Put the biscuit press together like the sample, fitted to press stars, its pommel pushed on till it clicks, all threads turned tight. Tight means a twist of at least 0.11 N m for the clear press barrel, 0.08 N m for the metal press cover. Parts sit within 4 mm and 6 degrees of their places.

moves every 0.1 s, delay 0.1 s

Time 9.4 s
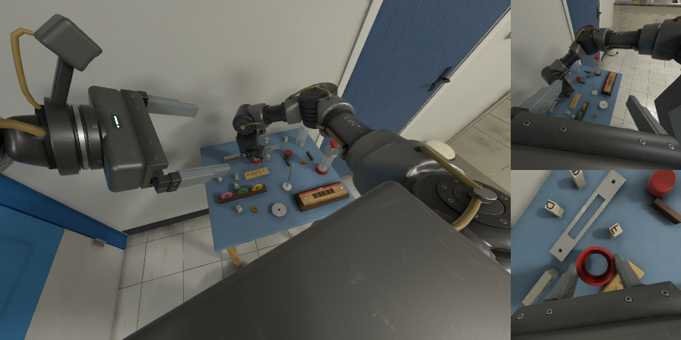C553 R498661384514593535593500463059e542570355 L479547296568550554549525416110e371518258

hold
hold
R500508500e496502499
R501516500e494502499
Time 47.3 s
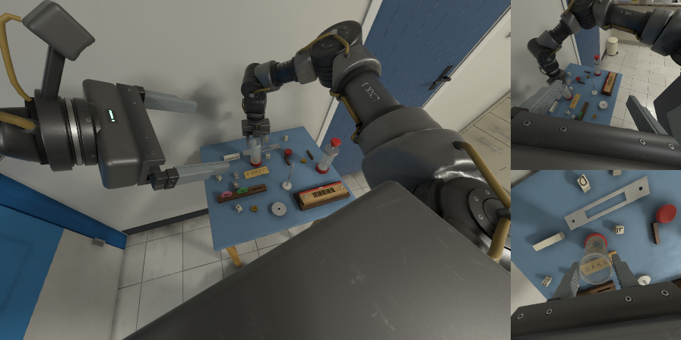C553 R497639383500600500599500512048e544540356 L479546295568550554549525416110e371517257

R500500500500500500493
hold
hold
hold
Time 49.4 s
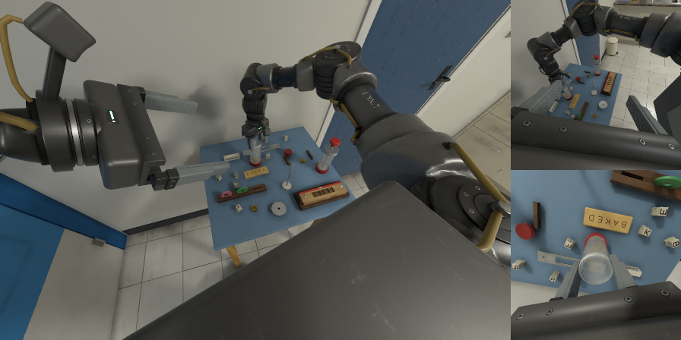C553 R497640384500600500416500446048e546549358 L479546296568550554549525416110e371517258

R501513501500536500500e502510500
R502512501500528500500e503512501
R502509502500517500500e502508501
R502506501500508500500
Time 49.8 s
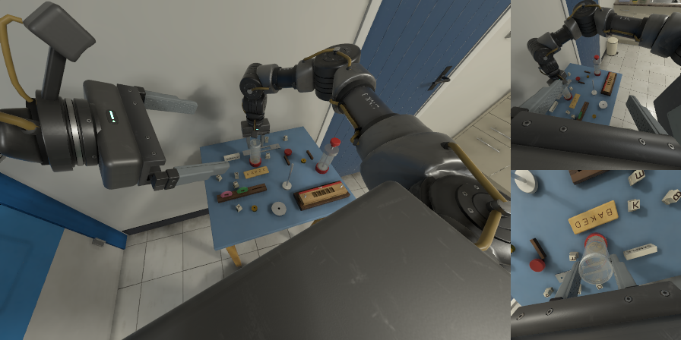C553 R497640383500600500401500487048e547551358 L479546296568549554549525416110e371517258

R501504501
R502502501500501500516
hold
R501501500
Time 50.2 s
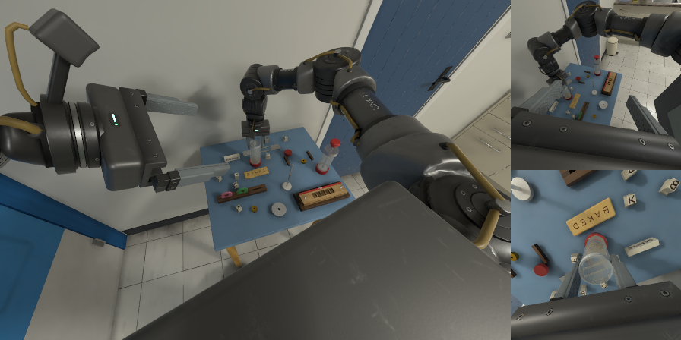C553 R497641383500600500400500491048e548551357 L479547295568550554549525416110e371518258

hold
hold
hold
R500501500
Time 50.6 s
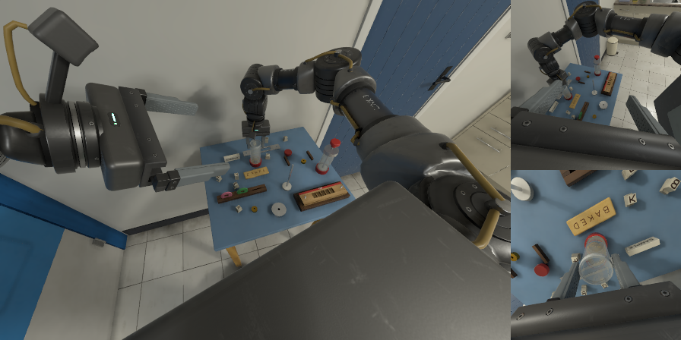C553 R497641383500600500400500491064e548551357 L479547295568550554549525416110e371518257

hold
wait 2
R500493500
R500485500500499500500e501484500
R500472500500493499500e500473499
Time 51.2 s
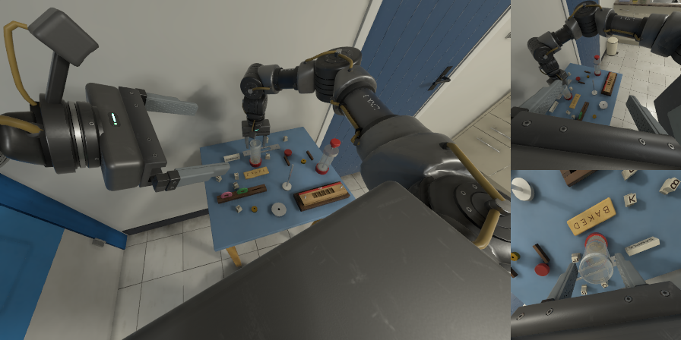C553 R497639383500600500400500490064e548549357 L479547295568550554549525416110e371518257

R501463499501485498500e498463497
R506462494502473496500e500459495
R512470488502463494500e505463494
R520481479501455493500
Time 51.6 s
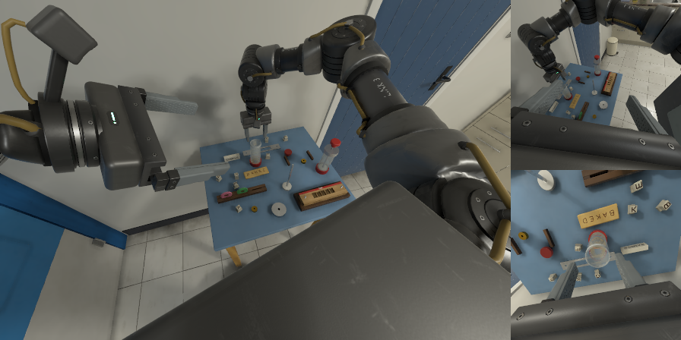C553 R499624381504600503409505458064e548534355 L479546295568550554549525416110e371517257

R526489472500452492500
R531495466499451491500
R532498464498452490493e518485496
R533500463497451490500e515485495
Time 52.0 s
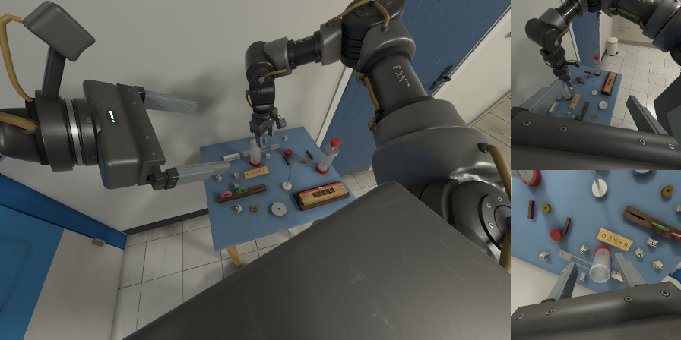C553 R510621368512599508456513411062e556527353 L479546295568550554549525416110e371517257

R532500463496452489500e513488496
R532500463495453488493e510492497
R531500464495454488500e504487496
R528500469495460489493e498484495
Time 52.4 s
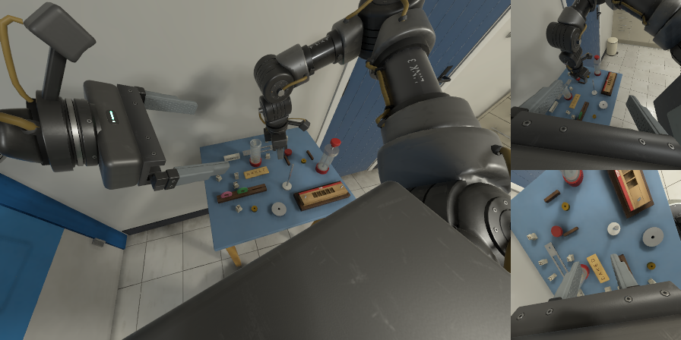C553 R523621354520597514521509403050e560522352 L479546295568550554549525416110e371517257

R523499474495467491500e495486495
R515499482496478493493
R509500489497487496500
R504501495498494498500
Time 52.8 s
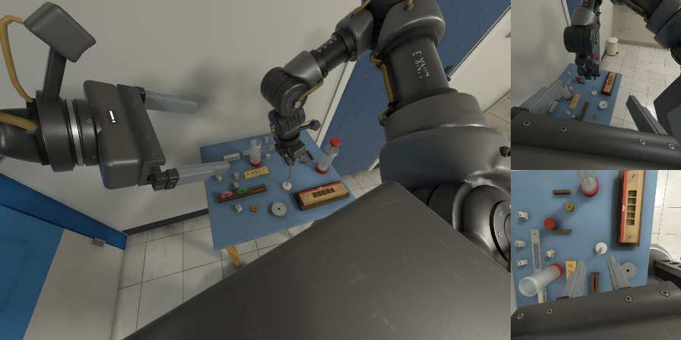C553 R530621346524596517554501416036e559518351 L479546295568550554549525416110e371517257

R502501498
hold
R500500500500500500500
hold
hold
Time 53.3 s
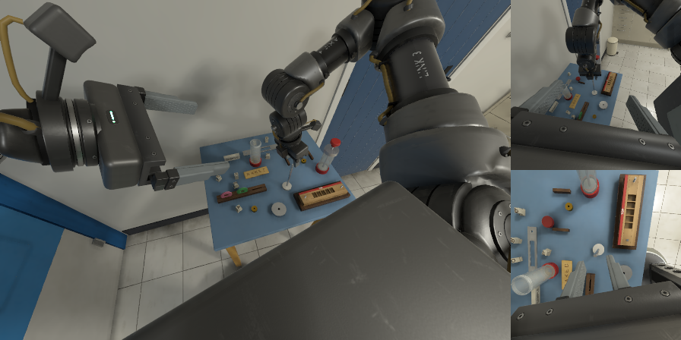C553 R531621346524596516556500417036e559519351 L479546295568550554549525416110e371517257

R501508500
R502516501
R504523503
R505524504
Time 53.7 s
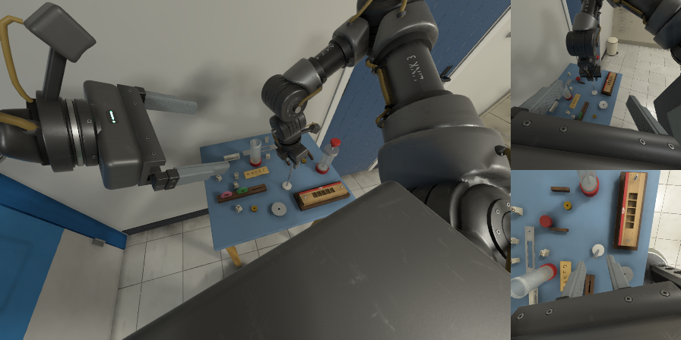C553 R531626346524596516556500417036e559523352 L479546295568550554549525416110e371517257

R506522504e499516506
R505518503
R503511502
hold
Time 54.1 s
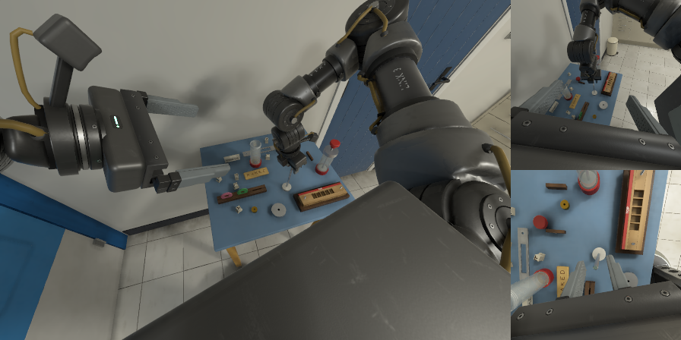C553 R533636347524596516556500417036e559530354 L479548295568550554549525416110e371518258

hold
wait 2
R500499499500500500464
hold
R499500500
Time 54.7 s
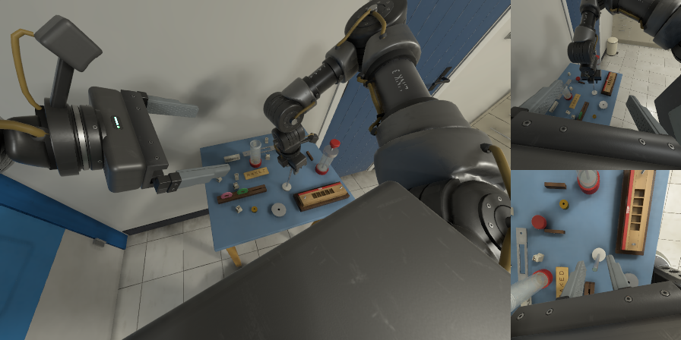C553 R533636347524596516556500417034e559530354 L479548295568550554549525416110e371518258

hold
R500500500
hold
hold
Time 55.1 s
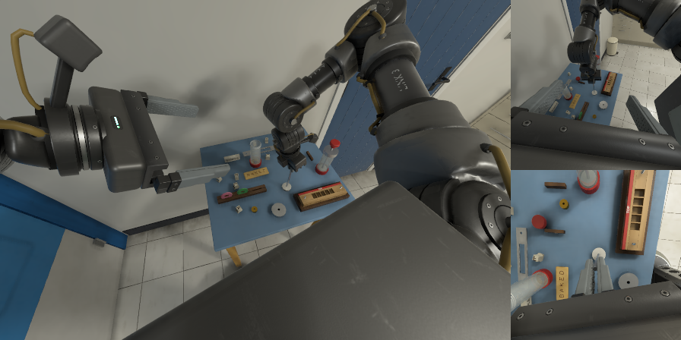C553 R533636347524596516556500417007e559530354 L479548295568550554549525416110e371518258

hold
R500499500
R500492500
R498483501500499500500
R491469508500493501500
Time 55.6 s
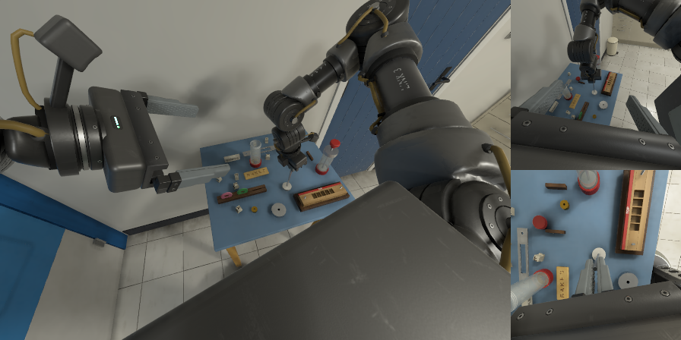C553 R533633347524596516556500417007e560528354 L479548295568550554549525416110e371518258

R483458516499486501500
R475452525498479501500
R469451531498475501500e502467487
R466452534499472501500e499469487
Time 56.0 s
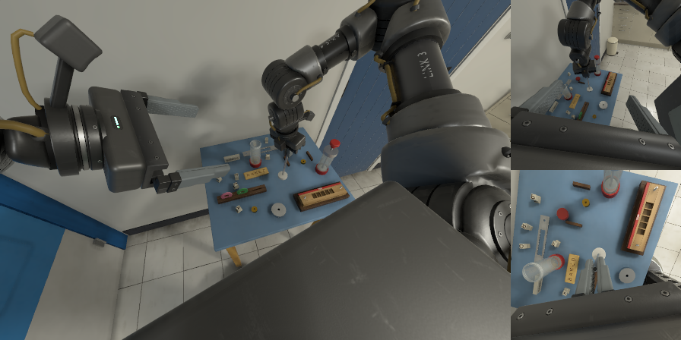C553 R524615356518597519575499434007e562516350 L479548295568550554549525416110e371518258

R465452535500471501500e496472488
R464456536501470501500e493478490
R462461539502469501500e488483492
R460475540502468500500e482492497
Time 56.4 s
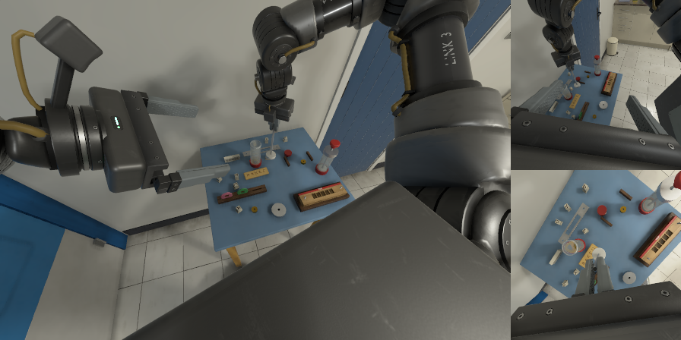C553 R510598371508597525595500469007e559506345 L479548295568550554549525416110e371518258

R460488540503470499500e478500501
R470501531503477499500e481505504
R481507520502486500500
R492506509
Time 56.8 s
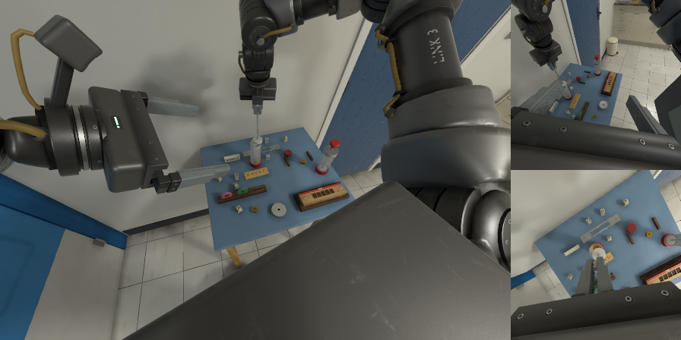C553 R497596383500596528600500501007e552507346 L479548295568550554549525416110e372518258

R498503502501498500500
hold
hold
hold
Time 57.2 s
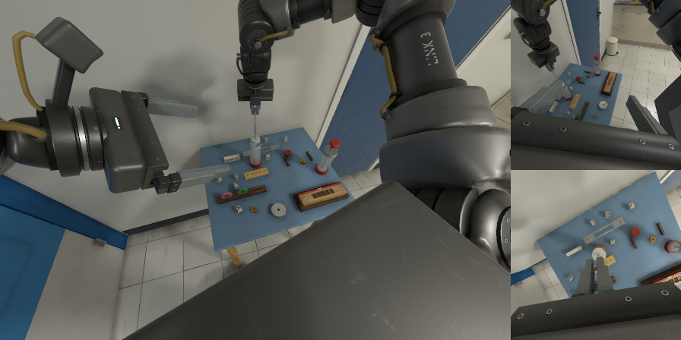C553 R496596384499596529600500503007e551508346 L479548295568550554549525416110e371518258

R500507500
R501512499
R502513499
R501511500
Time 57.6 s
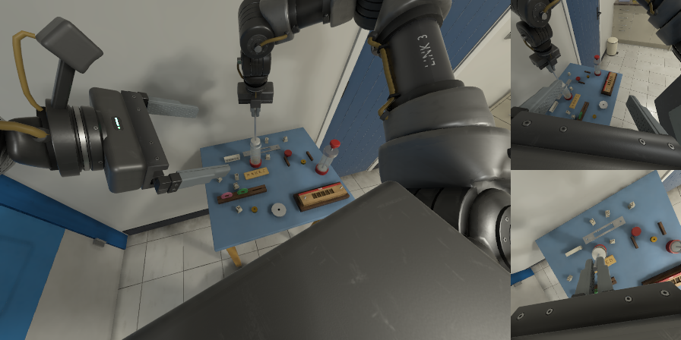C553 R497600384499596529600500503007e551510347 L479548295568550554549525416110e371518258

R500511500
R500511500
R500512500
R500513500
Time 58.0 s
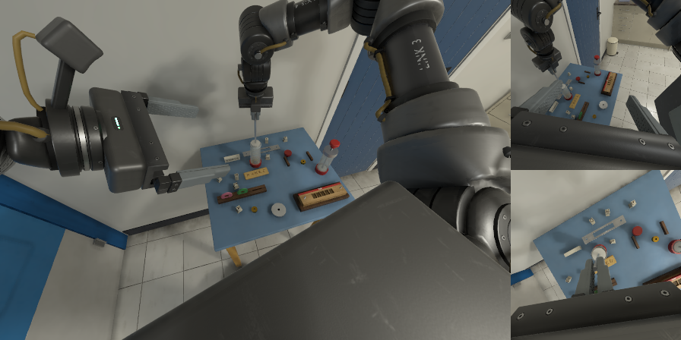C553 R497603384499595530600500503007e551512349 L479548296568550554549525416110e371519259

R500512501
Re502508503
hold
hold
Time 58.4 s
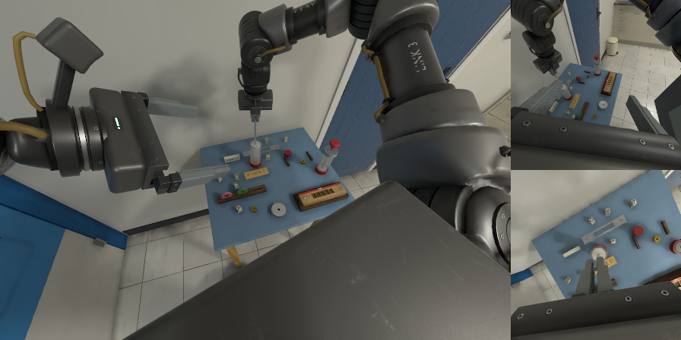C553 R497604384499596530600500503007e551514349 L479548295568550554549525416110e371518258

hold
R500513501
R500523501
R500536501
R500544501e500534512
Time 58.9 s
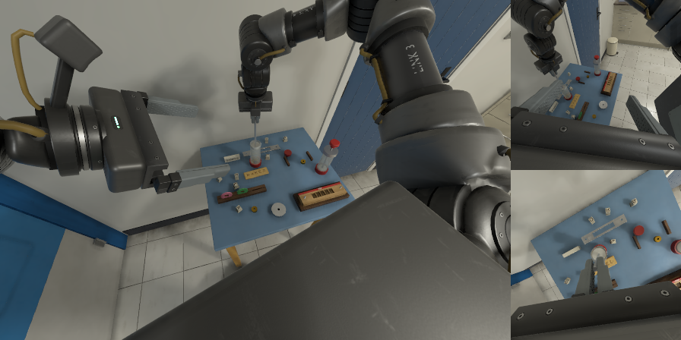C553 R496608384500595530600500503007e550517351 L479547296568550554549525416110e371518259

R501549501e500540513
R501549502e501542512
R501546502e501538509
R501541501e499534507
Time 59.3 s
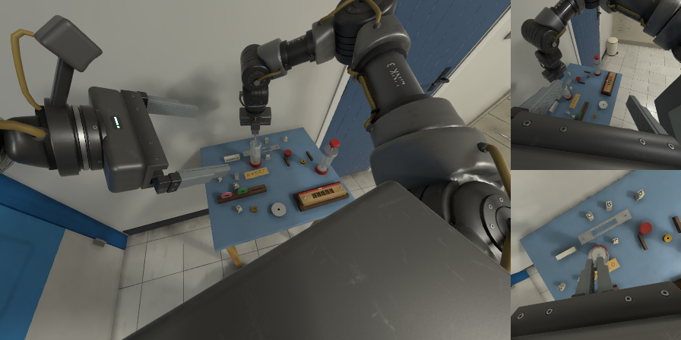C553 R497624384499596530600500503007e550532355 L479548296568550554549525416110e371519258

R500533501e498523504
R500524501
R500512501
R501503500500500500521
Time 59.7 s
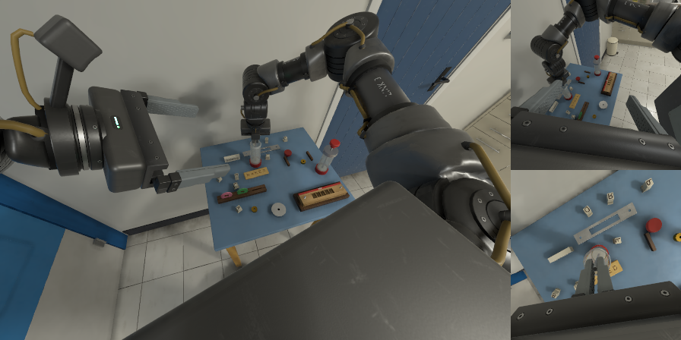C553 R496633384499596530600500503007e549537356 L479547296568550554549525416110e371518258

R501502500
hold
R500500500
hold
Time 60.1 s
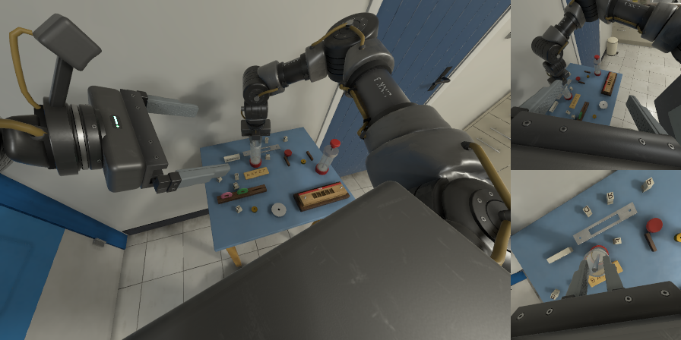C553 R497634384499596529600500503028e549537355 L479547295568550554549525416110e371518257

hold
hold
hold
hold
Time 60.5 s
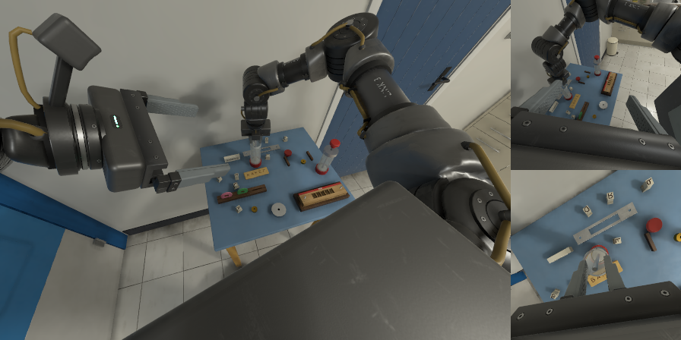C553 R497633384499596530600500503028e549537356 L479547295568550554549525416110e371518258

hold
R500493500
R500485498500499500500
R499476490499494499500
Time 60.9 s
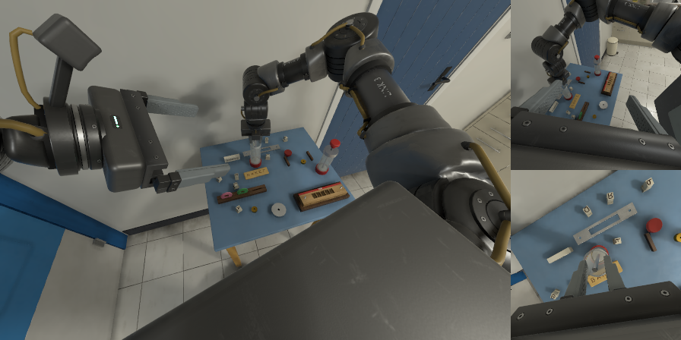C553 R497632384499596530600500503028e550535355 L479547295568550554549525416110e371518258

R499473478498487497500
R498481459496477493500
R498492444495469491540
R499502437494464490540e492490498
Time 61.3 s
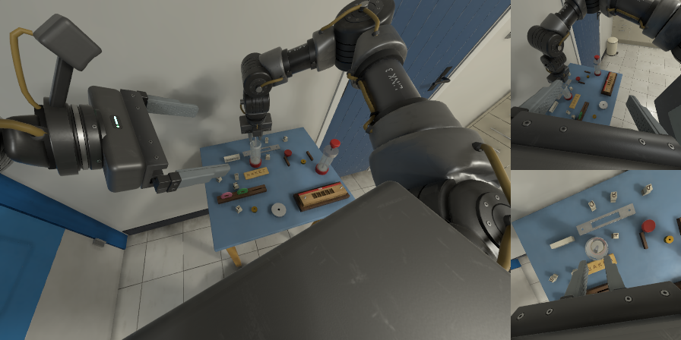C553 R496624372499597526597494525028e550528354 L479547295568550554549525416110e371518258

R502508436493461491540e490494498
R509516438493459491539e491501500
R517523442492458492500e496510502
R524529448492459493500
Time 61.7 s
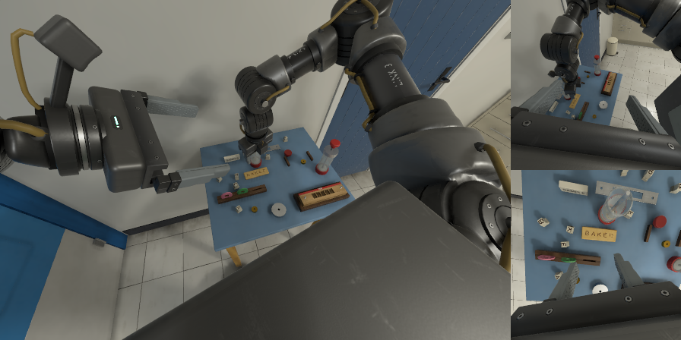C553 R499627348499598518568488572075e547528354 L479547295568550554549525416110e371518258

R529534453492460494500
R532538458493461496500
R533539462493462497500
R532537466494465498500
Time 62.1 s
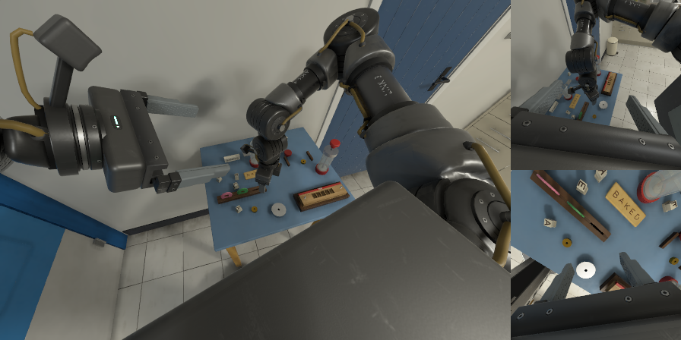C553 R510641330500600508519493598078e551541356 L479547295568550554549525416110e371518258

R529534469495468498500
R522525476496476499500e519537501
R514516485497485500500
R507507493498493500500
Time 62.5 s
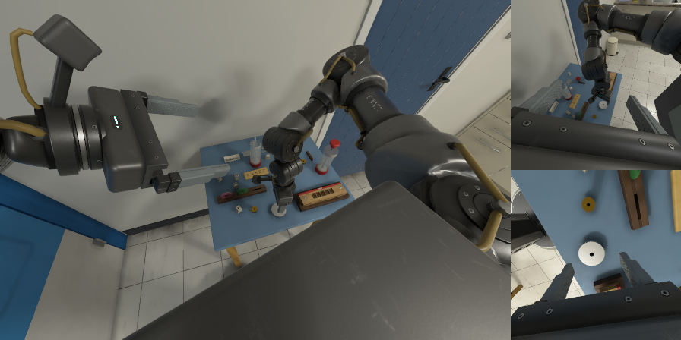C553 R521653319500600501480499598078e558555357 L479548295568550554549525416110e371518258

hold
hold
R499500500
hold
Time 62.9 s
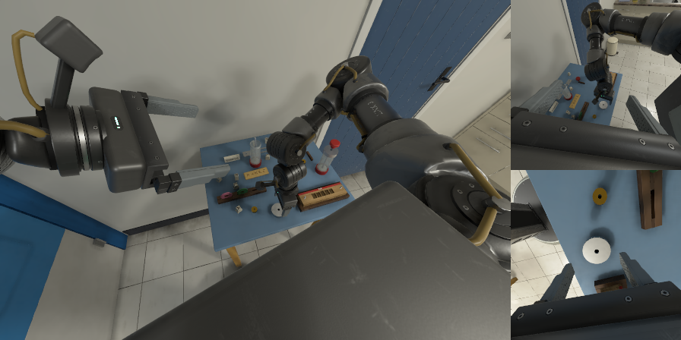C553 R522654318500600500476500597078e559556357 L479548295568550554549525416110e371518258

hold
R500509500
R500519501
R500529501
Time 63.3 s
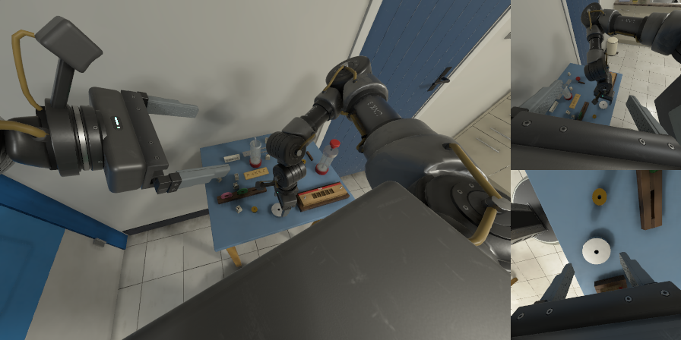C553 R521657318500600500476500597078e559559356 L479548295568550554549525416110e371518258

R500532502
R500529501
R500521500
R500512499
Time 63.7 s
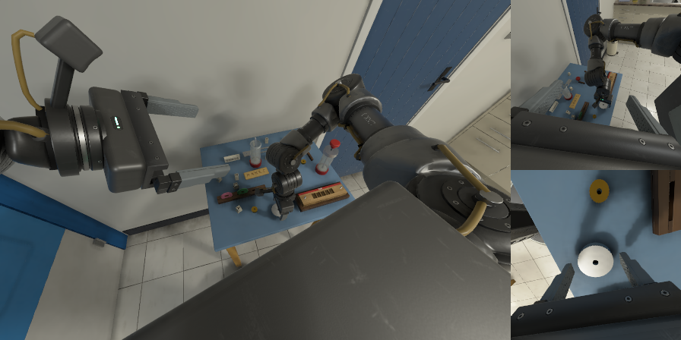C553 R521668318500600500476500597078e560569355 L479548295568550554549525416110e371518258

hold
hold
hold
R500500500500500500460
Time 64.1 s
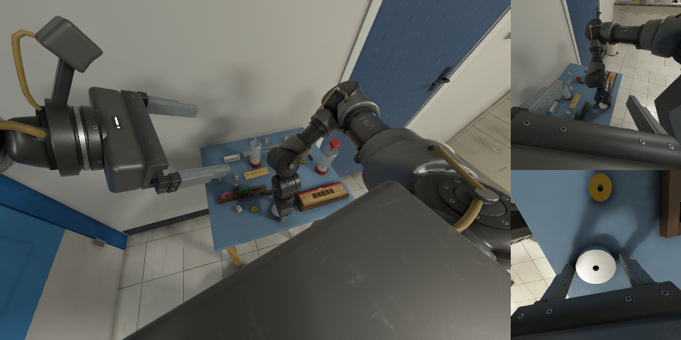C553 R521670318500600500476500597078e560570355 L479548295568550554549525416110e371518258

R500500500500500500460
R500500500500500500460
hold
R500499500501500500460
R500499500500500500490
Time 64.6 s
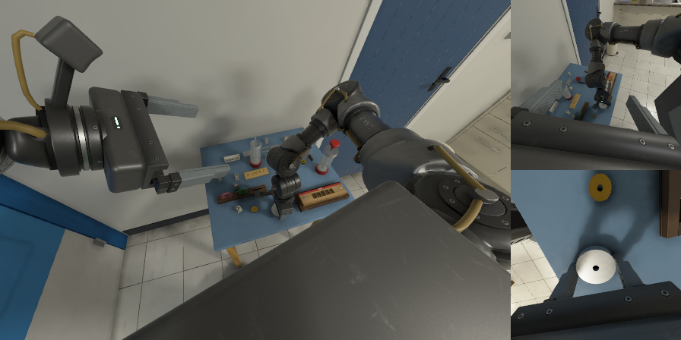C553 R521670318500600500476500597059e560570355 L479548295568550554549525416110e371518258

R500500500500500500490
R500500500500500500490
R500496500
R500488500
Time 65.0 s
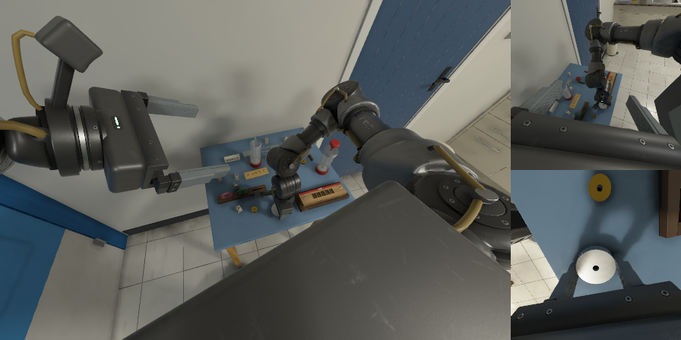C553 R521670318500600500476500597059e560570355 L479548295568550554549525416110e371518258

R498475504500498500500
R495462512500495500500e500464505
R491452522500492500500e503451505
R488447531500489500500
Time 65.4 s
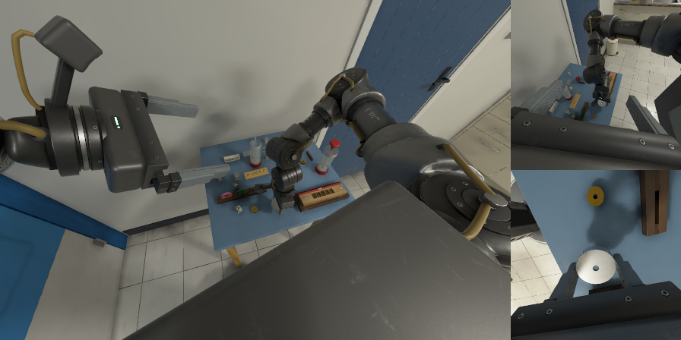C553 R520656323500600500470500596059e560557356 L479548295568550554549525416110e371518258

R487446535500488499500
R487446537500487499500
R486447538500487500500
R485449540500487500500
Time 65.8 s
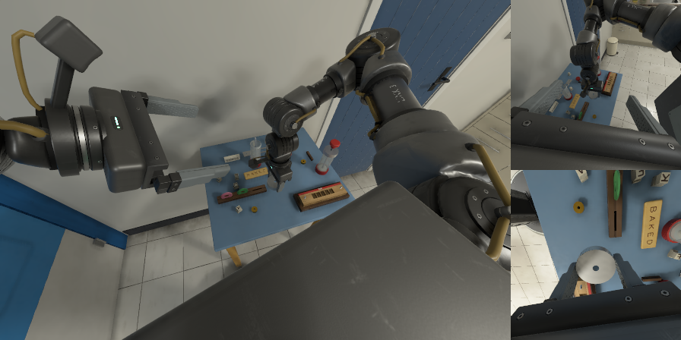C553 R514635337500600500454500589059e565538355 L479548295568550554549525416110e371518258

R484456543500486500500
R481464549500486500500e492474495
R479476555500486500500e484483498
R477487560501485500500e475490500
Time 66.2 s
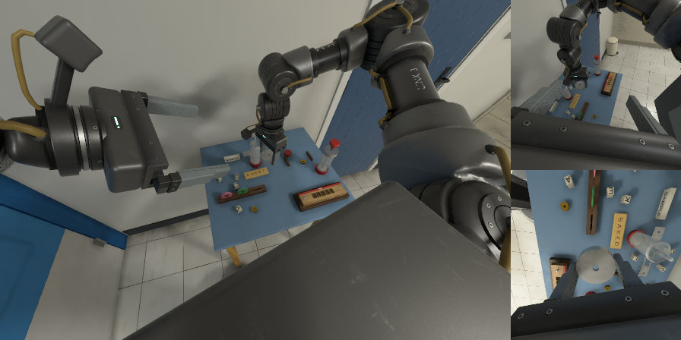C553 R507620356500600500438500578059e563528354 L479547295568550554549525416110e371518258

R478499559501486500500
R478507558501487500500
R483510548501490500500
R488509533501493500500
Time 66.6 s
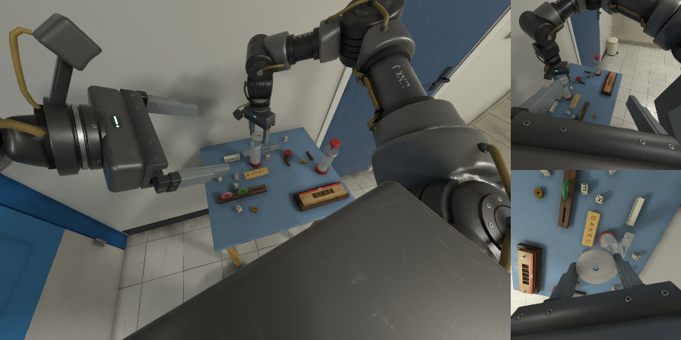C553 R498621378500600499425500566059e550529354 L479547295568550554549525416110e371518258

R494506518501496500500
R497503507
hold
hold
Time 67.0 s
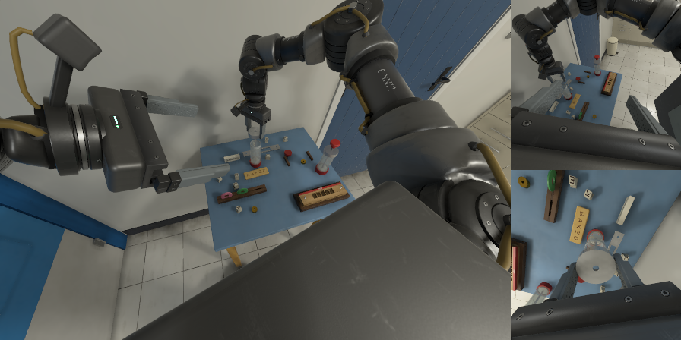C553 R496622383500600500423500564059e546530354 L479547295568550554549525416110e371518258

hold
hold
hold
R501509500
R501517500
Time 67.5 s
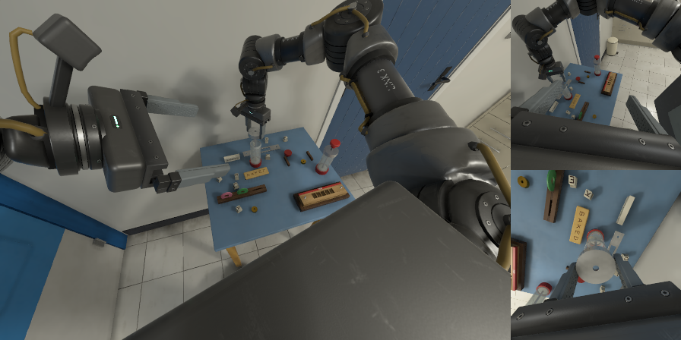C553 R496623383500600500423500564059e546531355 L479547295568550554549525416110e371518258

R501520499
R500515500
R500513500
R500512500
